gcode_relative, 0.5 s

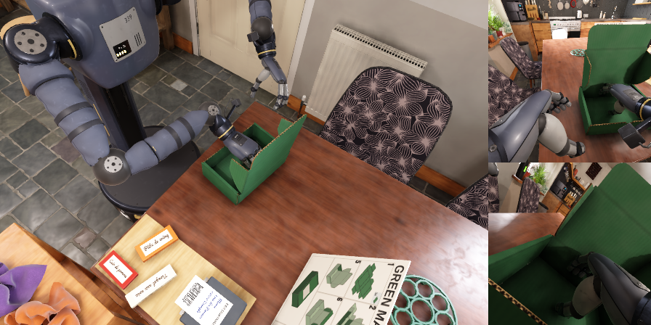R 583 32 785, 37 0 -93, 93 0 37, 66, tips 14 7 124, 21 87 125, 4 87 125, -12 88 122, -28 90 109. L 493 204 887, 2 -57 -82, -100 -7 2, 75, tips 15 -2 124, 21 -92 126, 4 -92 125, -13 -92 122, -27 -93 108. Base. Camera 824 -443 1612, -28 47 -84, 81 59 6

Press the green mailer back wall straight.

T2 G91 G1 X0.1 Y0.0 Z0.4 A0.0 B0.0 C0.0 S75.2
M100 (base) 14.0 0.0 0.0
